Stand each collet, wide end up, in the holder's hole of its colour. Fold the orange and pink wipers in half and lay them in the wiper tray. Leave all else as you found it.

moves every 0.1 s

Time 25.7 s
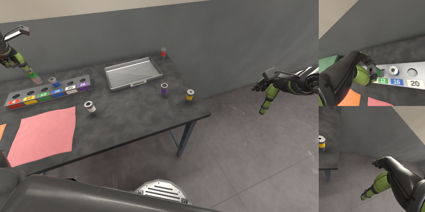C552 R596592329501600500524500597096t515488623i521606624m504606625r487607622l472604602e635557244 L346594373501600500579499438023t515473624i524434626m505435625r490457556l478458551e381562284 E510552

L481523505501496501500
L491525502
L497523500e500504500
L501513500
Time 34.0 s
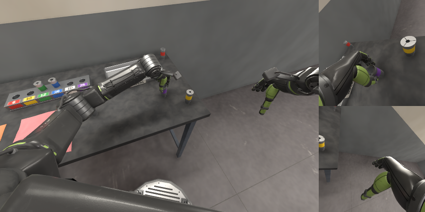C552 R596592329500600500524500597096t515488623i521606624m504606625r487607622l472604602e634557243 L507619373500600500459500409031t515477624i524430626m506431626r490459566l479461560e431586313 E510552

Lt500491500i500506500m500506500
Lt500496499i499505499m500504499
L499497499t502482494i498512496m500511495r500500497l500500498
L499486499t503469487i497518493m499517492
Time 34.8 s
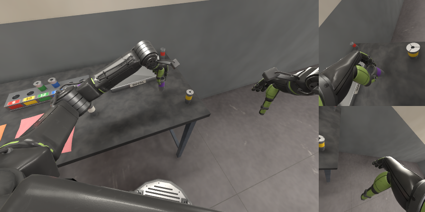C552 R596592329500600500524500597096t515488623i521606624m504606625r487607622l472604602e634557243 L502605373501600500462501407022t515473624i525436625m506435625r490459562l479460556e428580315 E510552

L454486507500488500500t503468487i496518494m499517493r500500497l500500498e475491496
L450495508500486500500t503471489i496516494m499515493l500500498e472497491
L449498508500486500500t503474491i497516495m500514494r500499497l500499498e473497490
L450498508500487500500t502476492i497515496m501513495l500499498
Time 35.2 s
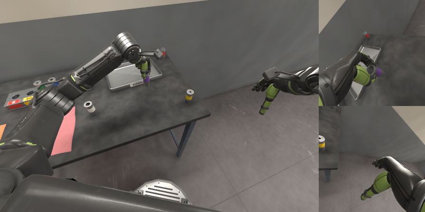C552 R596592329500600500524500597096t515488623i521606624m504606625r487607622l472604602e634557243 L481601377500600500481500402023t515473624i524435626m505435625r490459559l479460553e416577311 E510552

L450498508500487500500t502477492i498514496m500512495
L450498508500487500500t502478493i498513496r499499498l500499499
L450499508499487500500t502479494m500511496l500499499
L450498508500487500500t502481494i498512496
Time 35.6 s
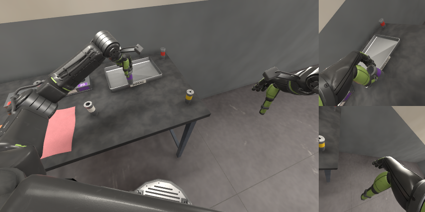C552 R596592329500600500524500597096t515488623i521606624m504606625r487607622l472604602e634557243 L459601381501600500501500400023t515474624i524435626m506435625r490458556l478459552e406576306 E510552

L449498508500487500500m500510496r500499499
L450499508500487501500
L450498508500487501500t502477493i498512496m499511495e485493490
L450498508500487500500t503473491i498514495m500513494e486492491
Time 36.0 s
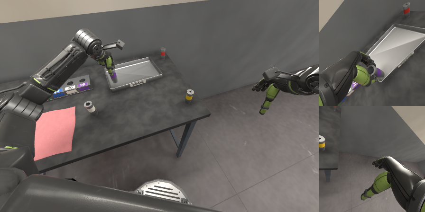C552 R596592329500600500524500597096t515488623i521606624m504606625r487607622l472604602e634557243 L437601385500600500521500402023t515474624i524436626m506436625r490457556l478458551e399574301 E510552

L450498508500487500500t503472490e489494492
L451498508500487500500i497515495e492495494
L451498508501487500500e493495495
L451498508501487500500e495495497
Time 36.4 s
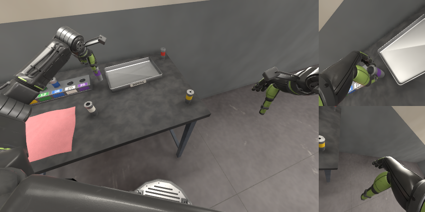C552 R596592329500600500524500597096t515488623i521606624m504606625r487607622l472604602e634557243 L415602389501600500540500408023t515474624i524436626m507436625r490457556l478458551e394571298 E510552

L451498507500487501500e498494500
L451498507500487501500t503474491i498514495m499512495
L454500507500488500500
L466505505500491500500t502476492i498513495
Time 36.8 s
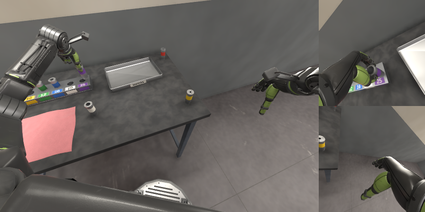C552 R596592329500600500524500597096t515488623i521606624m504606625r487607622l472604602e635557243 L393602392501600500557499418023t515474624i524436626m506436625r490457556l478458551e394569298 E510552

L480509503501495501500i497513496
L492506501501498501500m500511496
L498501499t503475492
hold
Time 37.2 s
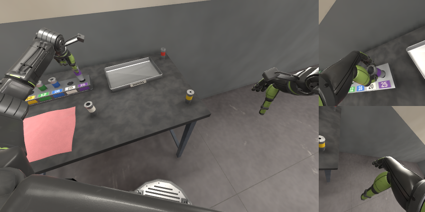C552 R596592329501600500524500597096t515488623i521606624m504606625r487607622l472604602e635557243 L388605393500600500561500421023t515474624i524435626m506436626r490457556l478458551e394570298 E510552

hold
Lt502476492
hold
L502497499t502477493
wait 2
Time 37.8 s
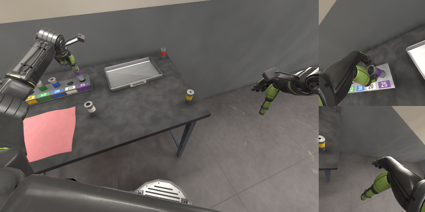C552 R596592329501600500524500597096t515488623i521606624m504606625r487607622l472604602e635557243 L388605393500600500561500421023t515474624i524435626m506436626r490457556l478458551e394570298 E510552

hold
L500503499501500501500
L499509500
L499513500501500501500
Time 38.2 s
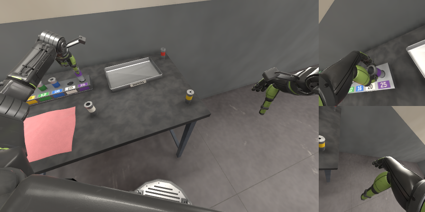C552 R596592329500600500524500597096t515488623i521606624m504606625r487607622l472604602e635557243 L387608394499600501561501421023t515474624i524436626m506436626r490457556l478458551e394571298 E510552

L500514500
L501515499
L501513498
L500507498
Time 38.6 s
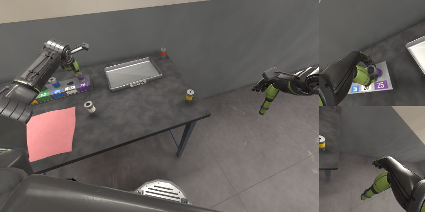C552 R596592329500600500524500597096t515488623i521606624m504606625r487607622l472604602e635557243 L387615394499600501561502421023t515474624i524436626m506436626r490457556l478458551e395574297 E510552

L500500499
hold
hold
L501499499t501488497i499506498m500506498
